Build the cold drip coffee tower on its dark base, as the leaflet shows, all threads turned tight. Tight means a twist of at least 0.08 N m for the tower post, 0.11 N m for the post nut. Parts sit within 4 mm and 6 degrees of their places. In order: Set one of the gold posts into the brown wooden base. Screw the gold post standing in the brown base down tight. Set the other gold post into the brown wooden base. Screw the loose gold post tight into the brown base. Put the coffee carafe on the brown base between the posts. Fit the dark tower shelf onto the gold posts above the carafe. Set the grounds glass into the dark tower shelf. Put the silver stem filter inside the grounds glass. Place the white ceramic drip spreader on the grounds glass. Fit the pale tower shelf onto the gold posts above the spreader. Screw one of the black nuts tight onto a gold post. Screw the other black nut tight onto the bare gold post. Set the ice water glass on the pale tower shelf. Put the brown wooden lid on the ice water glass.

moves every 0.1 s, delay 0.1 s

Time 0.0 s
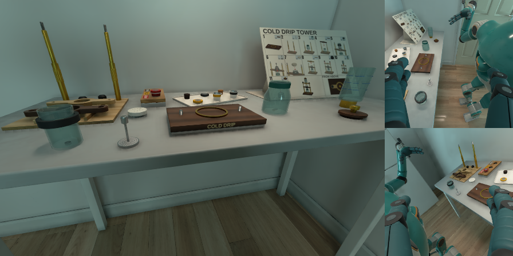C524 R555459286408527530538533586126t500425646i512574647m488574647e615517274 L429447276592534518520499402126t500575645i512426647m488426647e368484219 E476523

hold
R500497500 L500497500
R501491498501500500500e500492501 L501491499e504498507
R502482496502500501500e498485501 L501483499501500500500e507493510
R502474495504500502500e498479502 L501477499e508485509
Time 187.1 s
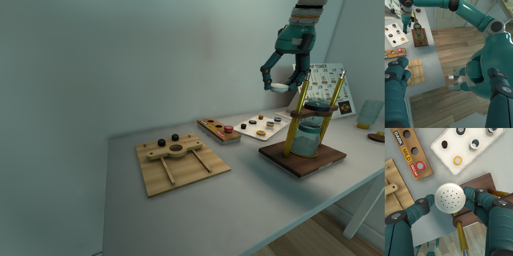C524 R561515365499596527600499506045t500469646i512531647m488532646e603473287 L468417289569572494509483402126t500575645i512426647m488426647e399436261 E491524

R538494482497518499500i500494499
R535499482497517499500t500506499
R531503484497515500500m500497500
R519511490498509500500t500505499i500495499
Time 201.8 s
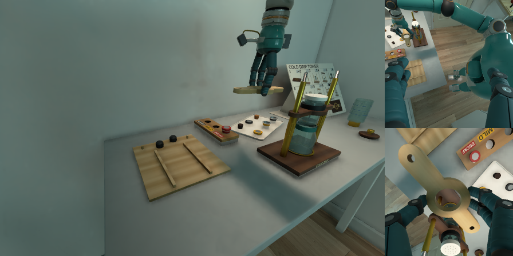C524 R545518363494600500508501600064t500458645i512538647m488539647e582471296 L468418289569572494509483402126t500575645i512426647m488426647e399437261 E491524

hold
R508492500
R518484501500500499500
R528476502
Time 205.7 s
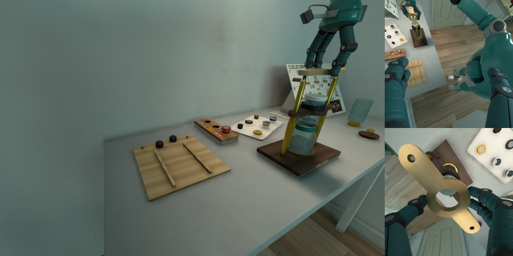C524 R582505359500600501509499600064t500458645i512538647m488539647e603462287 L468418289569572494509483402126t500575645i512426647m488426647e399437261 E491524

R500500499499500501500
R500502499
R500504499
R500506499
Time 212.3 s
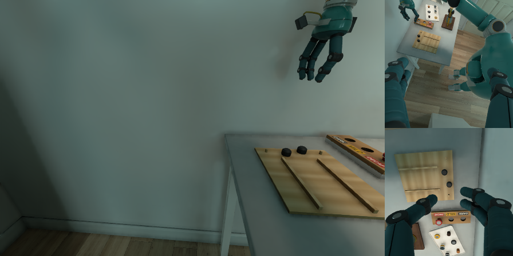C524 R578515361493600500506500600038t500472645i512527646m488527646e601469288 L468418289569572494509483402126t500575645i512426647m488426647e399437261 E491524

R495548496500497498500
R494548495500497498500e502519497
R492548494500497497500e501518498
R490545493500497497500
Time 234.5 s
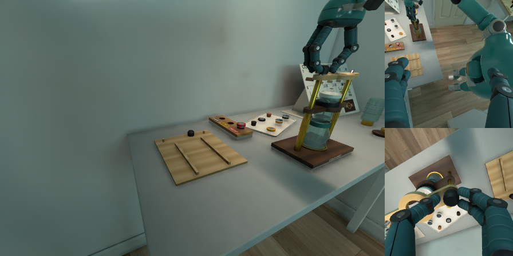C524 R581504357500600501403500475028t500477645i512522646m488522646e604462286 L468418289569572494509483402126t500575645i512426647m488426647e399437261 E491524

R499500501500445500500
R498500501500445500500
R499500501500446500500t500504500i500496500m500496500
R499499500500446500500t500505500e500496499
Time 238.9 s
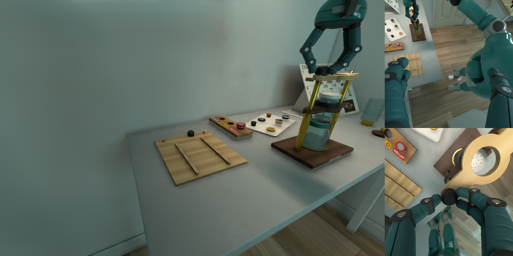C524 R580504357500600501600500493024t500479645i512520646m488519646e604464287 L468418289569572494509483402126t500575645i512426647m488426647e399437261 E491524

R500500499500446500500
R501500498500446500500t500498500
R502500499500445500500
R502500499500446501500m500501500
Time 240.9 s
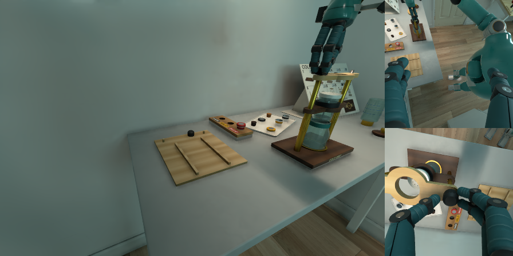C524 R581504357500600501435500424028t500477645i512522646m488522647e604462287 L468418289569572494509483402126t500575645i512426647m488426647e399437261 E491524

R499500500500445500500t500504501i500496501m500494500
R498500499500449500500t500504500i500495500
R499500500500468500500t500503499i500498499m500497499
Rt500509496i500493497m500493497
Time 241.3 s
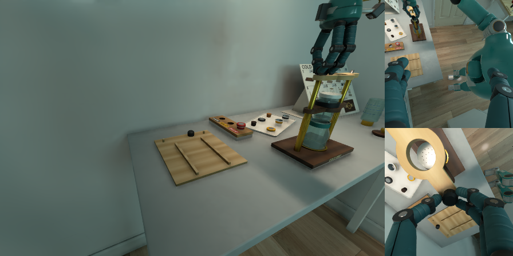C524 R580504357500600501505501400021t500480646i512518647m488517647e603462287 L468418289569572494509483402126t500575645i512426647m488426647e399437261 E491524

Rt500511496i500492497m500492497
Rt500511496i500491497m500491497
R501499500500504500500t500513494i500489496m500488495
R501499500500523500500
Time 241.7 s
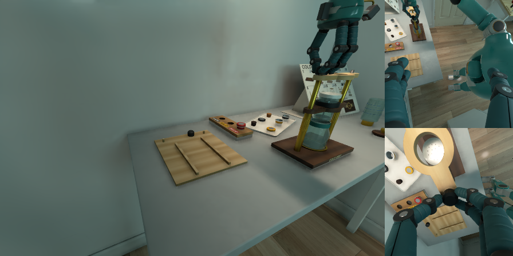C524 R580504357500600501509501400017t500483645i512517646m488516646e603462287 L468418289569572494509483402126t500575645i512426647m488426647e399437261 E491524

R501499500500543500500t500514495i500488496m500487496e501498499
R502499500500552500500t500516494i500486495m500486495
R502499499500554500500t500518492i500485494m500485494
R502500499500554500500t500519491i500484494m500484493
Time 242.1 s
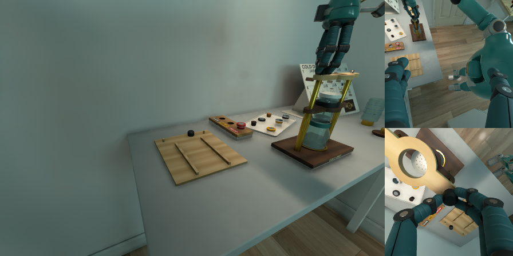C524 R581504357499600501448500414016t500483645i512517646m488516646e604462287 L468418289569572494509483402126t500575645i512426647m488426647e399437261 E491524

R502499499500554500500t500517493i500485495m500485494
R502499499500555500500t500516493i500486495e501498499
R501499498499555500500m500486495
R501499498499554500500t500515494i500487495
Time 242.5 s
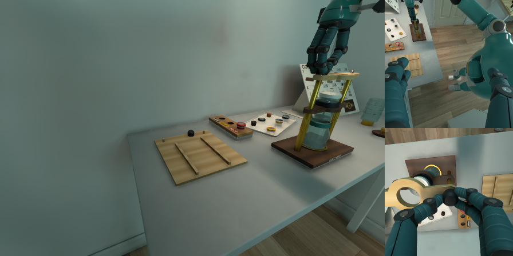C524 R581505357499600501402500479016t500484644i512517646m488516646e604463286 L468418289569572494509483402126t500575645i512426647m488426647e399437260 E491524

R501499498500554500500t500514494m500487495
R501499498500555499500t500513495i500488495
R500499498500555500500e502498499
R500499498500554500500
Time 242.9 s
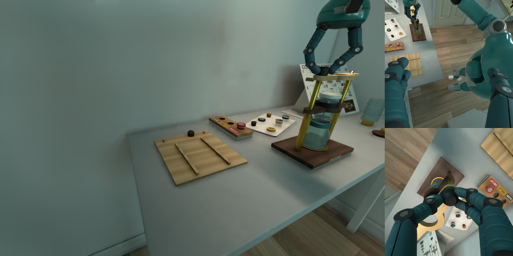C524 R581505356500600501418499557016t500483645i512517646m488516646e605463286 L468418289569572494509483402126t500575645i512426647m488426647e399437260 E491524

R500499498500554500500
R500499498499554500500
R499499499499554501500
R499499499500554500500e500499500
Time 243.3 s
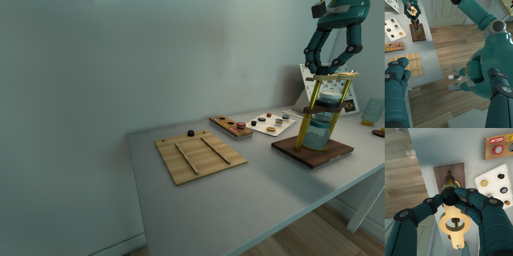C524 R581505356500600501485499599016t500483645i512517646m488516646e605464286 L468418289569572494509483402126t500575645i512426647m488426647e399437260 E491524

R499499499500554500500t500510496i500490496m500490496
R499499499500555500500t500508497i500491497m500491497
R499499500500555500500t500510496m500490496
R499499500500554500500t500512495i500489496m500489496
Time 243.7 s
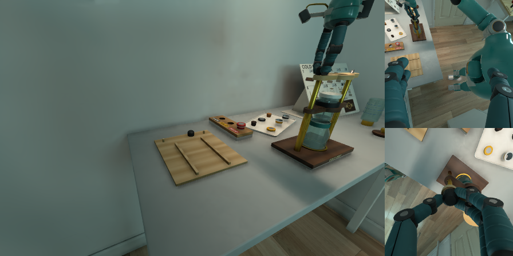C524 R580505356500600501562500578017t500483645i512517646m488516646e604464286 L468418289569572494509483402126t500575645i512426647m488426647e399437260 E491524

R499499500500554500500t500513495i500488496m500488496e500498500
R499499500500554500500t500511496i500490497m500490497
R500499500500555500500t500512495i500489496m500489496
R500499501500555500500t500511496i500491496m500491496
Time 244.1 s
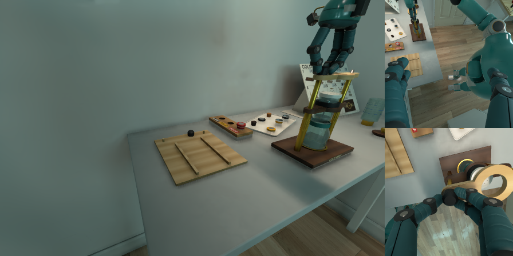C524 R580505356499600501600501509016t500483645i512516646m488515646e604464287 L468418289569572494509483402126t500575645i512426647m488426647e399437261 E491524

R500500501500554500500t500506498i500495498m500494498
R500499501500554500500t500502499i500498499m500498499
R500499501500547500500t500499500i500501500m500501500e498498501
R500500500500509500500t500499500i500502500m500502500
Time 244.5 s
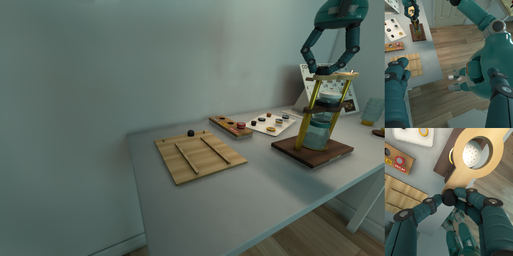C524 R580505357499600501575501434018t500481645i512517646m488516646e603465287 L468418289569572494509483402126t500575645i512426647m488426647e399437260 E491524

R500499499500468500500t500497500i500504500m500503500
R500501499500449499500i500503500m500503500
R499500499500446500500
R500500499500446500500m500503500
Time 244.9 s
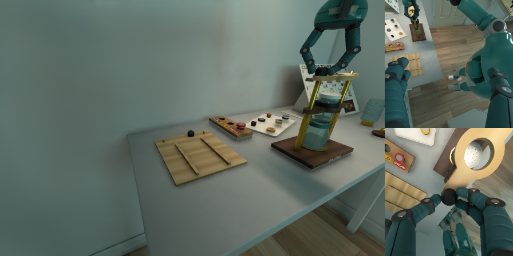C524 R580505357500600501596501473025t500479645i512520646m488519646e604465287 L468418289569572494509483402126t500575645i512426647m488426647e399437260 E491524

R501500499500446500500t500499500i500501500e503496498
R501500499500446500500
R501499498500446500500
R501499499500446500500t500499500
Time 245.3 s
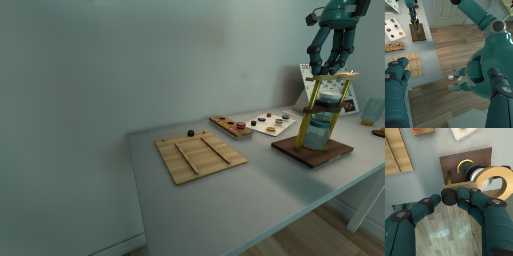C524 R580505356500600501586500552027t500478645i512521647m488521646e605463286 L468418289569572494509483402126t500575645i512426647m488426647e399436261 E491524

R501500499500446500500
R501500500500445500500
R502500500500446500500
R501500500500446500500e501496499
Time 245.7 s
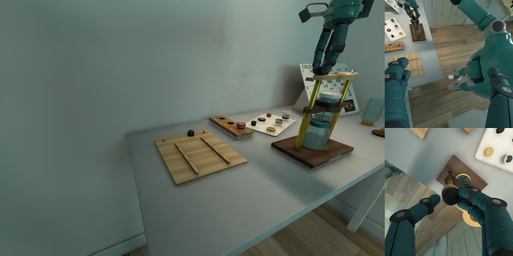C524 R581504356500600501521499598028t500477645i512522647m488522646e605464286 L468418289569572494509483402126t500575645i512426647m488426647e399437261 E491524

R501500500500446500500
R501499501500446500500
R501501501500445500500
R501500501500445500500
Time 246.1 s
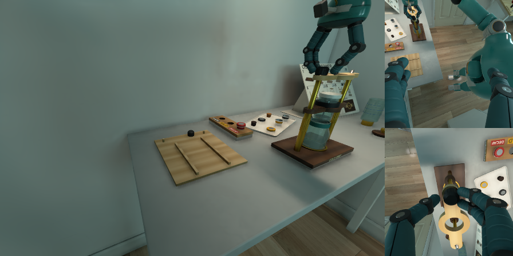C524 R581505356500600501443499582028t500477645i512522647m488522646e605463286 L468418289569572494509483402126t500575645i512426647m488426647e399437261 E491524

R501500502500446500500
R500500502500446500500
R499500501500446500500e499496500
R499499501500446500500
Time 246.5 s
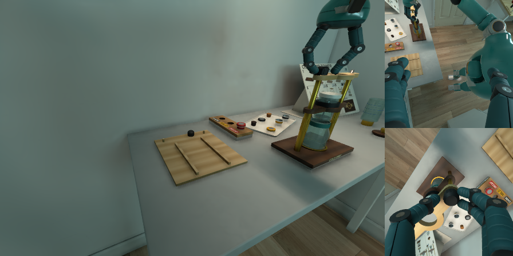C524 R581505357500600501401500515028t500477645i512522647m488522646e604463286 L468418289569572494509483402126t500575645i512426647m488426647e399437261 E491524

R500499501500446500500
R499501501500445500500
R499500501500446500500
R499499501500446500500
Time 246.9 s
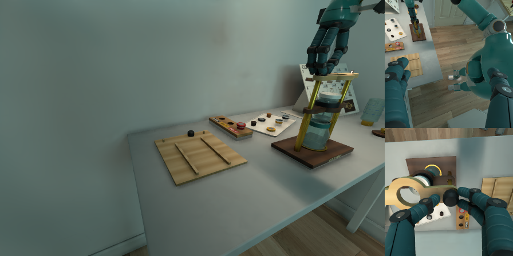C524 R581505357500600501421500438028t500477645i512522647m488522646e604463287 L468418289569572494509483402126t500575645i512426647m488426647e399437260 E491524

R499499501500445500500t500504500i500496500m500496500
R498500500500445500500i500495500m500495500e500497500
R498500500500450500500t500504500i500495500
R500500500500469500500t500501500i500499500m500499500
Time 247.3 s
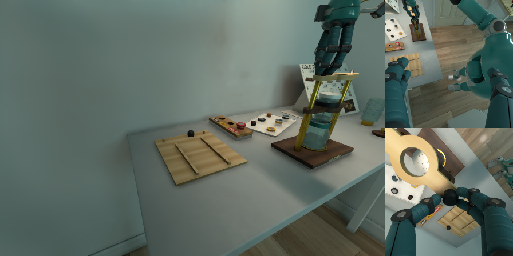C524 R580505357500600501491501400022t500480645i512519647m488518647e603462287 L468418289569572494509483402126t500575645i512426647m488426647e399437261 E491524

R501500500500489500500t500508497i500494498m500495498
Rt500517493i500486495m500487495
R500500500t500523489i500481492m500482492
R500500500500504500500t500521490i500483493m500483493
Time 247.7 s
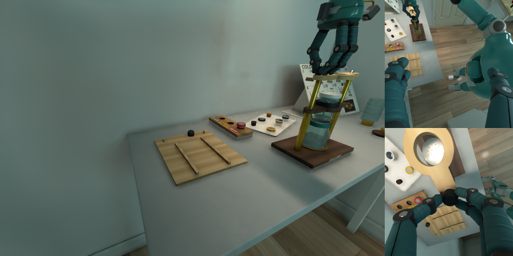C524 R580505357500600501509501400017t500483644i512517646m488517646e603462287 L468418289569572494509483402126t500575645i512426647m488426647e399437261 E491524

R501499500500522500500i500483493m500482493
R501499500500542500500t500520491m500483494
R501499500500552500500
R502499499500554500500e502498499
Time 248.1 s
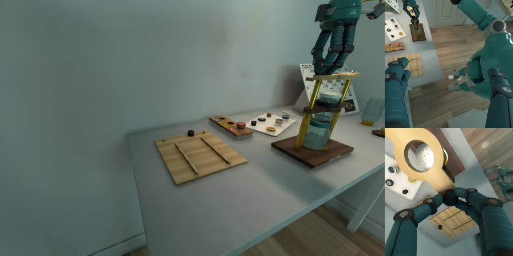C524 R581505357499600501467501406016t500484644i512516646m488516646e604463287 L468418289569572494509483402126t500575645i512426647m488426647e399437261 E491524

R502499499500554500500t500519492i500484494m500484494
R501499499500554500500
R501499499500554500500t500518492i500485494
R501499499500554500500t500517492m500485494
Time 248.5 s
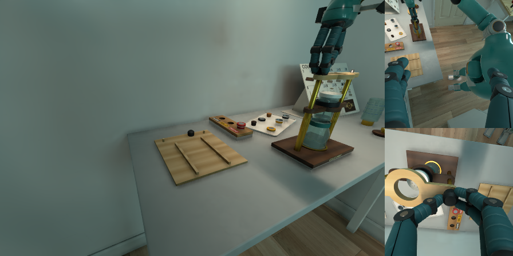C524 R581505357499600501409500459016t500484644i512516646m488516646e604463286 L468417289569572494509483402126t500575645i512426647m488426647e399436261 E491524

R501500498499554500500t500517493i500486495e501498499
R501500498499554500500t500516493m500486495
R501499498500554500500
R500499498500554500500
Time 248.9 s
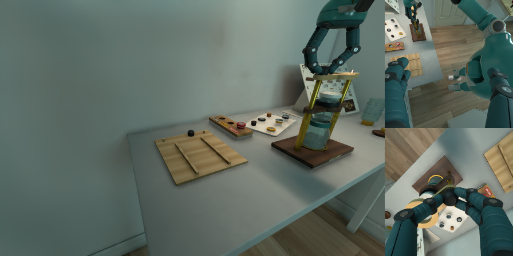C524 R581505357499600501407499538016t500484644i512517646m488516646e605463286 L468417289569572494509483402126t500575645i512426647m488426647e399437261 E491524

R500500498499554500500
R500500499499554500500t500515494i500486495
R500500499500554500500m500486495e500498500
R500500499500554500500t500514494i500487495
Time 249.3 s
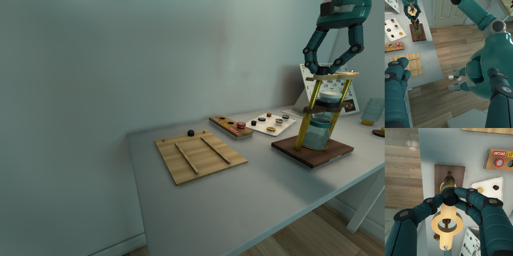C524 R581505356499600501463499593016t500484644i512517646m488516646e605463286 L468418289569572494509483402126t500575645i512426647m488426647e399436261 E491524

R499500499500554500500m500487495
R499500499499554500500
R499499499499554500500
R500500499500554500500
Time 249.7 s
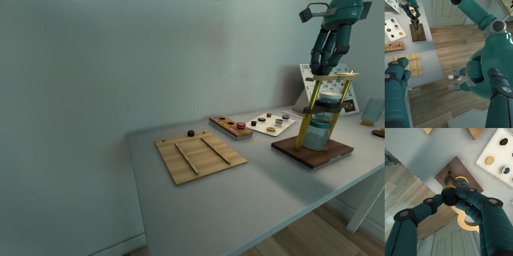C524 R580505356500600501542500591016t500483645i512517647m488516646e604464286 L468418289569572494509483402126t500575645i512426647m488426647e399437260 E491524

R500500500500554500500e501499500
R500499500500554500500
R500499500500554500500
R500499500500554500500
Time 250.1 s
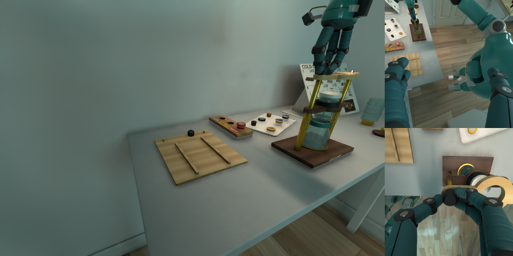C524 R580505356500600501595500532016t500483645i512517646m488516646e604464287 L468417289569572494509483402126t500575645i512426647m488426647e399436261 E491524

R500499500500554500500
R500499501500550500500e498498501
R500499500500532500500
hold
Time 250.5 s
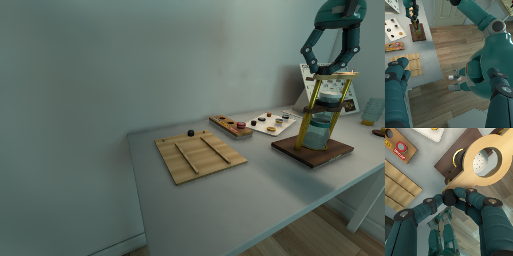C524 R580505357499600501592501460016t500483645i512515646m488516646e604464287 L468417289569572494509483402126t500575645i512426647m488426647e399436260 E491524

Ri500490496
Rt500514495m500488496
R500499499500501500500t500517493i500488495m500486495
R500499499499505500500t500524488i500482492m500480492
R500499499499509500500t500525487m500480491
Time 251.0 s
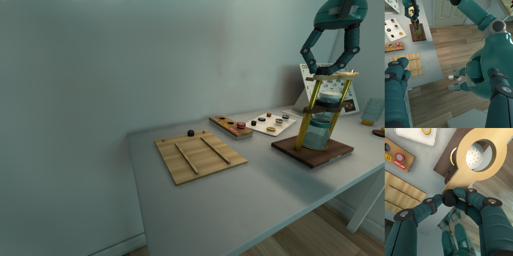C524 R580505357499600501589501455015t500483645i512515646m488516646e604464287 L468418289569572494509483402126t500575645i512426647m488426647e399437260 E491524

R500498499500513500500
R500498499500515500500t500524488i500484493m500481492
R499498499500513500500
R499498499500511500500
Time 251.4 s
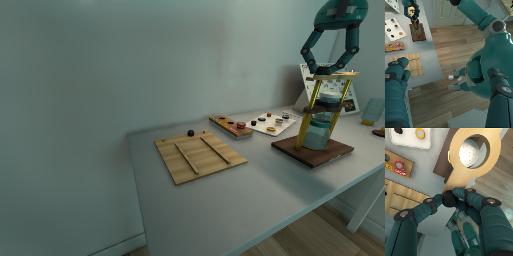C524 R580505357500600501579501439014t500483645i512513645m488515646e603464287 L468418289569572494509483402126t500575645i512426647m488426647e399437260 E491524

R499498499500507500500
Ri500486494
hold
hold
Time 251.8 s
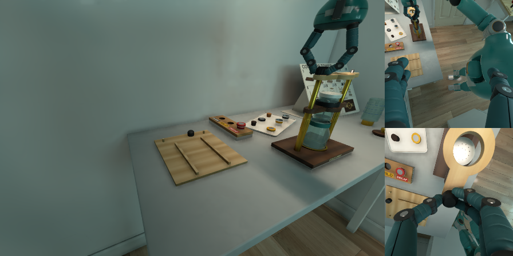C524 R580505357500600501575501433015t500483645i512513646m488516646e603464287 L468418289569572494509483402126t500575645i512426647m488426647e399437260 E491524

Rt500512495i500493497m500490496
Rt500499500i500499500m500499500
Rt500499500i500501500m500501500
R498498499500501500500t500498500i500503500m500502500
Rt500498500i500504500m500503500
Rt500493500i500509500m500508500
Rt500493500i500510500
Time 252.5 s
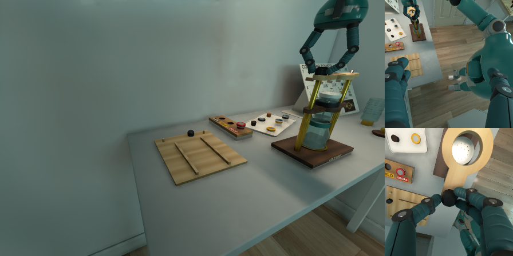C524 R580505357500600501574501432023t500479645i512518646m488519646e603464287 L468418289569572494509483402126t500575645i512426647m488426647e399437261 E491524

Rt500495500i500509500
Ri500504500
hold
Ri500499500m500501500
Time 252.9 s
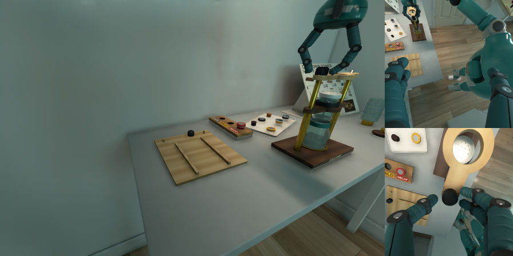C524 R580505357500600501574501433037t500473645i512526646m488526646e603464287 L468418289569572494509483402126t500575645i512426647m488426647e399437261 E491524

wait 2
R500490500
R500480499
R499473499
R497472500501499499500t500499500i500501500m500501500
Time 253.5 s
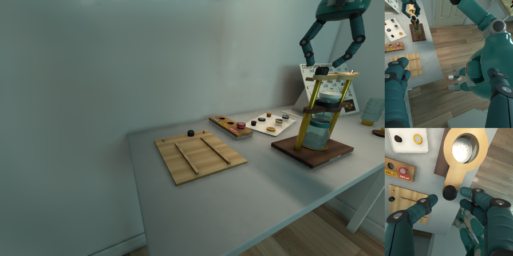C524 R580497357500600501574501433036t500473645i512526646m488526646e602461288 L468418289569572494509483402126t500575645i512426647m488426647e399437261 E491524

R490475501505498496500
R482481502508497493500
R478486503509495492500
R477490503509495492500
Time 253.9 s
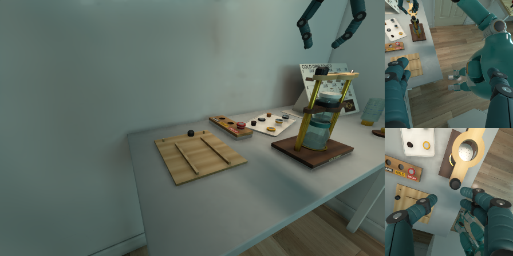C524 R575489357507599510576501435038t500472645i512527646m488527646e601458288 L468418289569572494509483402126t500575645i512426647m488426647e399437261 E491524

R481493502508496493500
R487495501506497495500e499495500
hold
R499499500
